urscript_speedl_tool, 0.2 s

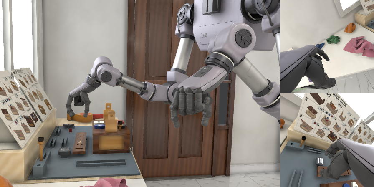R -251 228 1168, 1 100 1, -96 0 28, 46, tips 15 17 124, 23 78 125, 5 78 125, -11 40 66, -27 38 59. L 126 144 668, 0 100 0, 91 0 41, 38, tips 15 -10 124, 24 -82 125, 5 -44 74, -11 -40 66, -27 -38 59. Base. Camera 438, 0 12 99, 100 -2 0

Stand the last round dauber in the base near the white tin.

speedl(in_tool([0.192, 0.129, 0.057, 0.01, 0.00, -0.65]), a=5) # right
rq_move(132) # right
set_thumb([0.000, 0.000, 0.000]) # right
set_index([0.000, 0.000, 0.000]) # right
set_middle([0.000, 0.000, 0.000]) # right
set_ring([0.000, 0.000, 0.000]) # right
set_little([0.000, 0.000, 0.000]) # right
speedl(in_tool([0.000, 0.000, 0.000, 0.00, 0.00, 0.00]), a=5) # left
rq_move(154) # left
set_thumb([0.000, 0.000, 0.000]) # left
set_index([0.000, 0.000, 0.000]) # left
set_middle([0.000, 0.000, 0.000]) # left
set_ring([0.000, 0.000, 0.000]) # left
set_little([0.000, 0.000, 0.000]) # left
set_base([0.000, 0.000, 0.00])
